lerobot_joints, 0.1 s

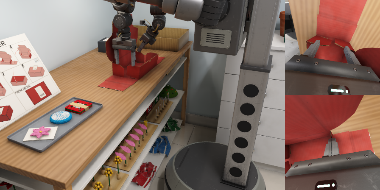R joints 105 9 -126 121 -65 -37 20, 529 -122 843, 58 1 -81, 1 -100 0, 0. L joints 103 16 -115 105 -66 8 89, 488 124 846, -1 0 -100, 100 1 -1, 80. Torso joints 661. Base. Camera -151 1227 1283, 40 -81 -44, -90 -44 -1
{"right_j1.pos": 105.3, "right_j2.pos": 8.6, "right_j3.pos": -126.5, "right_j4.pos": 121.0, "right_j5.pos": -64.6, "right_j6.pos": -37.2, "right_j7.pos": 19.8, "right_grip.pos": 0, "left_j1.pos": 103.5, "left_j2.pos": 15.6, "left_j3.pos": -115.1, "left_j4.pos": 105.4, "left_j5.pos": -65.9, "left_j6.pos": 7.7, "left_j7.pos": 89.2, "left_grip.pos": 72, "t1.pos": 660.8, "forward.pos": 0.0, "left.pos": 0.0, "turn_left.pos": 0.0}

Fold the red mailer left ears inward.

{"right_j1.pos": 104.4, "right_j2.pos": 8.9, "right_j3.pos": -126.7, "right_j4.pos": 119.8, "right_j5.pos": -63.7, "right_j6.pos": -36.9, "right_j7.pos": 18.0, "right_grip.pos": 5, "left_j1.pos": 102.5, "left_j2.pos": 15.1, "left_j3.pos": -115.8, "left_j4.pos": 103.9, "left_j5.pos": -65.5, "left_j6.pos": 6.7, "left_j7.pos": 88.2, "left_grip.pos": 73, "t1.pos": 659.8, "forward.pos": -0.1, "left.pos": 0.0, "turn_left.pos": 0.0}
